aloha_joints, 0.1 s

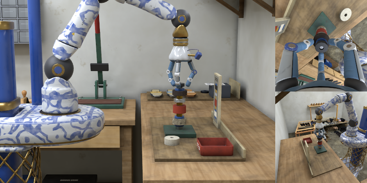R joints -6 23 -5 93 2 64 168, 531 19 217, 0 0 -100, -98 -21 0, 46, tips 0 -31 147, 27 15 147, -27 16 147. Torso joints 540. Base. Camera 338 -1628 457, 2 99 -16, 100 -2 0
[-0.106, 0.397, -0.088, 1.628, 0.040, 1.116, 2.939, 0.33, 0.000, -0.031, 0.147, 0.027, 0.015, 0.147, -0.027, 0.016, 0.147, 0.540, 0.000, 0.000, 0.000]

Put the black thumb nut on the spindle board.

[-0.106, 0.398, -0.088, 1.627, 0.039, 1.116, 2.937, 0.30, 0.000, -0.028, 0.147, 0.025, 0.014, 0.147, -0.024, 0.014, 0.147, 0.540, 0.000, 0.000, 0.000]
